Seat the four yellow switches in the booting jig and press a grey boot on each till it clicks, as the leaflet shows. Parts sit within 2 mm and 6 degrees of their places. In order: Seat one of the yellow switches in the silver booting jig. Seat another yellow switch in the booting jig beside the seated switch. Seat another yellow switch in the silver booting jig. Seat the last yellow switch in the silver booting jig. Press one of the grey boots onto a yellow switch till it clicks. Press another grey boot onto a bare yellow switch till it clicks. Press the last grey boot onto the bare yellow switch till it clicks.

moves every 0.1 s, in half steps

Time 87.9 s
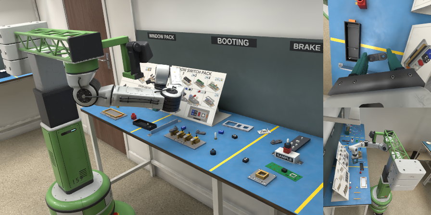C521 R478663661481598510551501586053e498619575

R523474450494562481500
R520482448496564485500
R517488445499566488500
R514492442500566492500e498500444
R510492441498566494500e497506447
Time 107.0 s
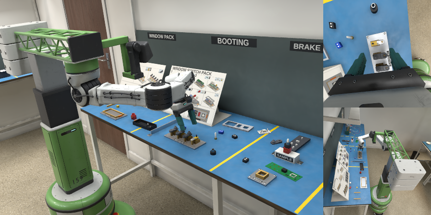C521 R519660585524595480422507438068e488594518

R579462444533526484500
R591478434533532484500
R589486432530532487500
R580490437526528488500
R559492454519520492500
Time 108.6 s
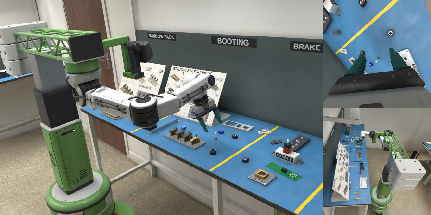C521 R545655566534594501411533469068e475601500

B516495512
B521494516
B526493520
B529492524
B532491526
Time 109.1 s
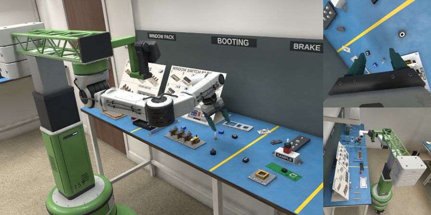C521 R556655568534594503413532463068e489601497

B535491528
B538491529
B538490530
B538490530
B537490530
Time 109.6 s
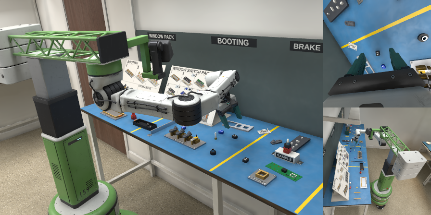C521 R571655573533594507418532453068e513601495

B536491529
B534491527
B531492524
B527493521
B522494517
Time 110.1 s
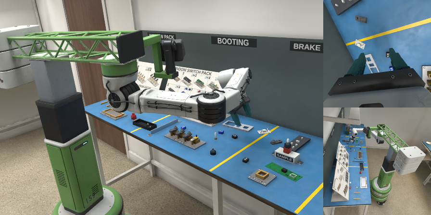C521 R584655578532594510422532446068e534601495

B517495514
B512496510
B507498506
hold
hold
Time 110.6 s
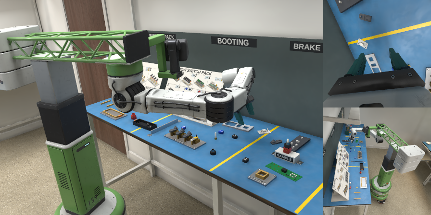C521 R587655580532594511424532444068e541601495

hold
hold
R503500497498502501500
R510500493497506503500
R532504482492514507500
R556506469486522510500
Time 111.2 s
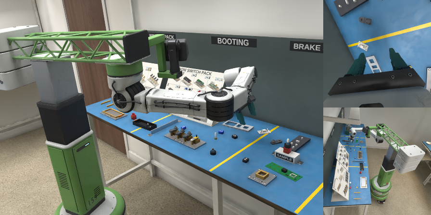C521 R590655578530595507421529447068e541600497

R573508458483530513500
R582508451481534512500
R585508450476536511500
R584512451472534512500
R569530457470530513500
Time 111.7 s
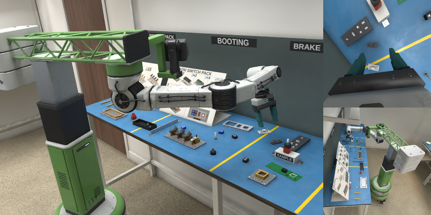C521 R611658566517597481406510469068e548597514

R551546466470524511500
R529556479478516509500
R512554490488508503500
R503538495496502499500
R500520500
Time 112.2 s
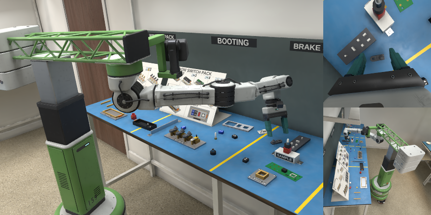C521 R618670561507593465402500481068e550602530

R500508500
hold
hold
hold
R502502508
R504506513
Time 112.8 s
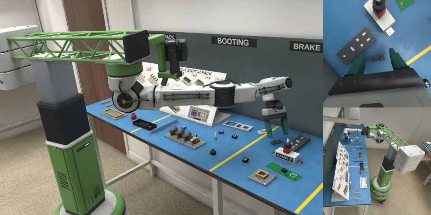C521 R618672561507593464402500480068e550603531

R504512515
R503516512500498500500
R502522508
R500526506
R501526502
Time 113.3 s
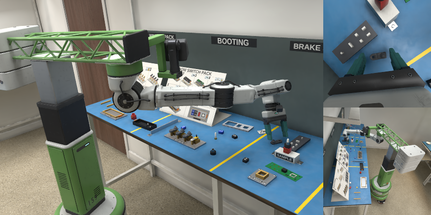C521 R619676564508593464402500479068e550606535

R500524500
R500520500
R500514500
R500506500
hold
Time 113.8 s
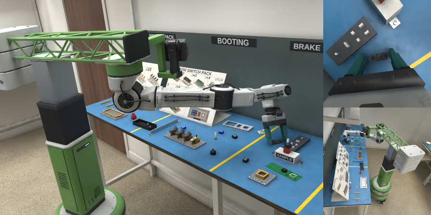C521 R619681564508593464402500480068e550608537

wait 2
R500498500500500500460
R500498500500500500460
R500500500500500500460
hold
R500500500500500500460
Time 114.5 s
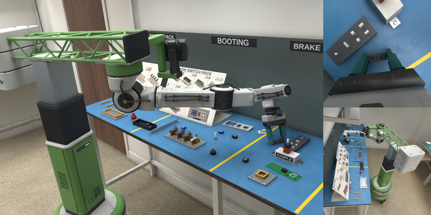C521 R619681564508593464402500479054e550608537

R500498500500500500490
R500494500500500500490
R498486501500500500490
R498472501502494501500
R496454501507482504500
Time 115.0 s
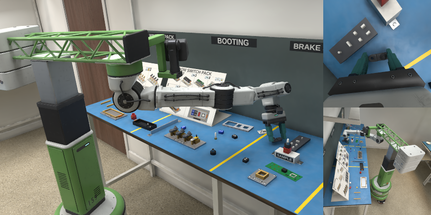C521 R619677564508594466403500476053e550607535

R492448500516466504500
R485454500523452500500
R481466499524444497500
R477474500521440494500
R475478501516436489500
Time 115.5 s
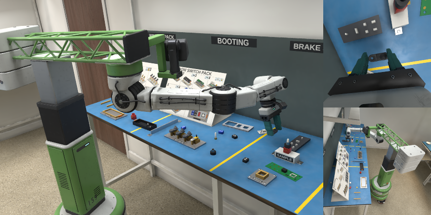C521 R615667564521597490424510436053e547602512

R471482502509436489500
R467484501501436489500
R465488502495436491500
R463490502491436492500
R462492505488436493500
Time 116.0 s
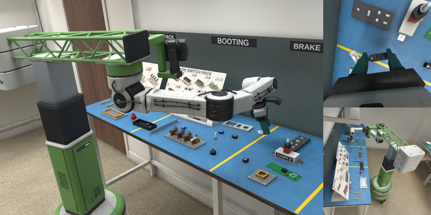C521 R606664565531595504474513404053e541601496

R458494506484436494500
R457496508482438497500
R455498511480438497500
R454500513480438497500
R451500516481436499500e496492493
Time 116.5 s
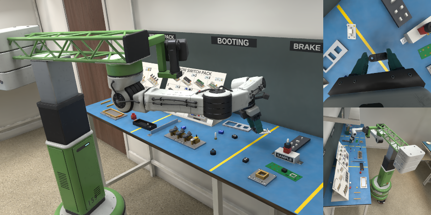C521 R595663567532595506525498403053e538597491

R449500517483436499500
R447500520482438497500
R445502520482438497500
R442502521483438499500
R437502520483438499500
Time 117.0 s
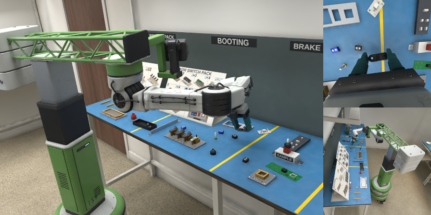C521 R580664573529595509577482438053e538594490

R433502522485436500500
R430502523486436502500
R425500520487438506500
R418498520490438509500
R413498517493438512500
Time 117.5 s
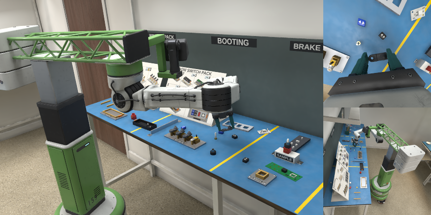C521 R560664578520597513598481492053e538590491

R408496514497440518500
R403494512502442520500
R400492508507442523500
R398492507511444524500
R399494504516446525500
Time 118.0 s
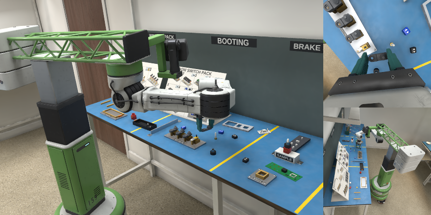C521 R534662580492597521590498543053e536594487

R411500503519450522500
R432508501519458515500
R456514500514472511500
R479516500507486504500
R496516499
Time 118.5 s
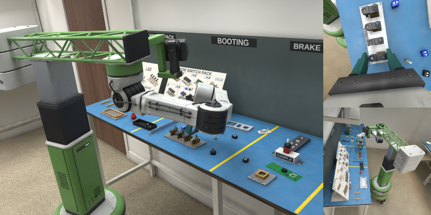C521 R521665581476593528576500565053e532605482

R500512500500500500500
R502506499
R500504500
hold
hold
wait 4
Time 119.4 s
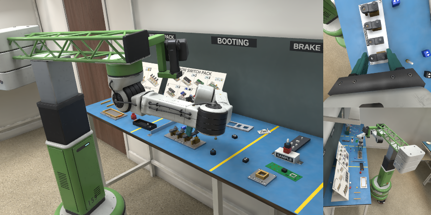C521 R521667581476593528576500565053e532606482

R501506498
R501512498
R499516498
R500518500498500499500
R501516502491500492500
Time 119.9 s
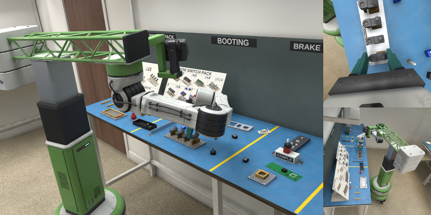C521 R522670580476593527576500565053e532608482

R499514502483500486500
R499510502483500486500
R500506500489500491500
R501504498497500497500
R503502495503500503500
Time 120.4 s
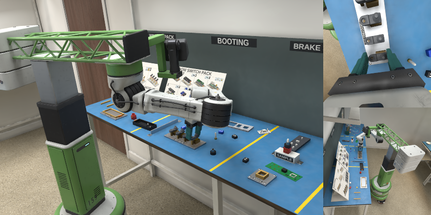C521 R521672581485597518576500565053e537603489

R501502498512500511500
R500504500517500516500
R500510500514500511500
R500514500506500505500
R500518500
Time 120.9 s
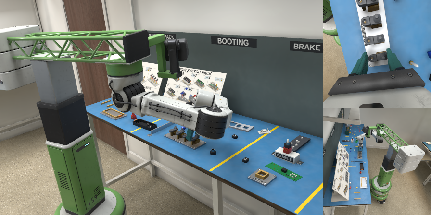C521 R522673580476593528576500565053e532610482

R500516500
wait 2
R500508500
R500502500
R500500500
hold
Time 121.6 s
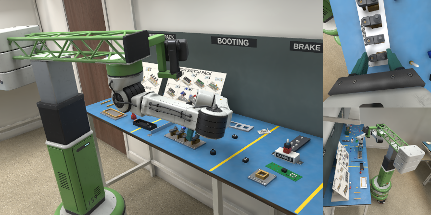C521 R522673580476593527576500565053e532609482

hold
R500500500500500500512
hold
hold
hold
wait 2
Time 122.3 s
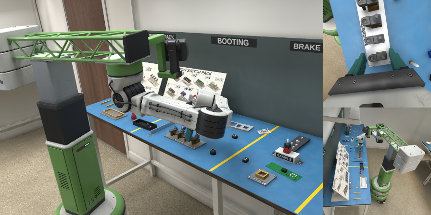C521 R522673580476593527576500565065e532610482

R500496500
R500488500
R502466499
R506440498499500498500
R529428494497500490500
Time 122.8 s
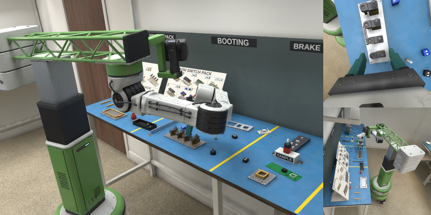C521 R523664580477594527576499565065e532605482

R566432483492502481500
R587442464491502476500
R592452444489502476500
R565460423489502478500
R523464406491502482500
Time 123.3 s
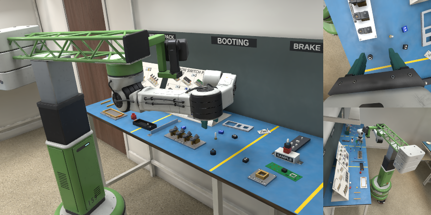C521 R542651566497598519576490564065e528589476

R487466404494502487500
R468474420496500493500
R467484445497500497500
R478492469
R490496486
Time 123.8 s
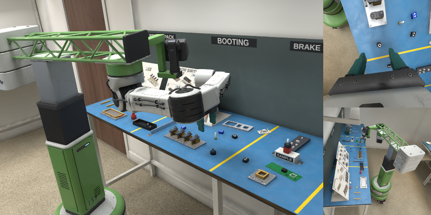C521 R536646551502599517576488564065e511584462

hold
hold
R500500500
hold
hold
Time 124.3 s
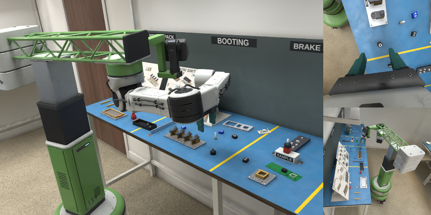C521 R535646550502599516576488564065e510584462

hold
hold
hold
hold
hold
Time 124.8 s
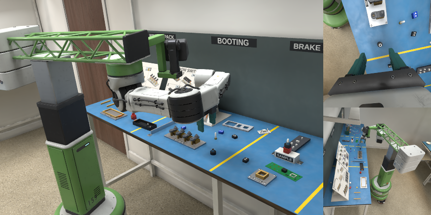C521 R535646550502599516576488564065e510584462

done
